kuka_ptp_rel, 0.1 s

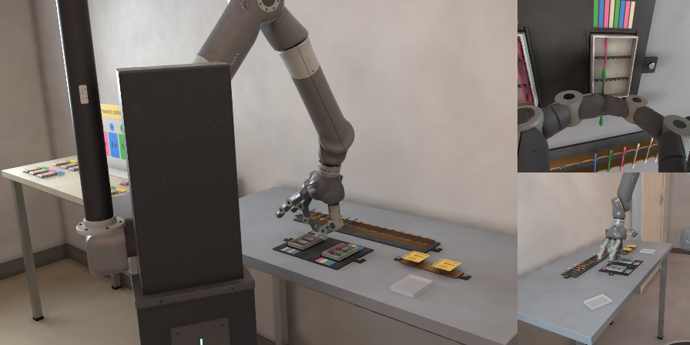R joints 72 32 -4 121 23 40 -143, 247 -399 46, 25 13 -96, 84 46 28, 0, tips 0 -10 158, 30 109 169, 0 6 160, -30 109 169. Torso joints 755. Base. Camera -1118 135 580, 93 -26 -24, -28 -96 -5

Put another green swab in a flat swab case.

PTP_REL {A1 -0.63, A2 0.37, A3 -0.51, A4 1.05, A5 2.13, A6 -1.27, A7 -1.43}
SET_middle({middle_x 0.0, middle_y 1.0, middle_z 1.0})
SET_ring({ring_x 0.0, ring_y -0.9, ring_z 0.6})
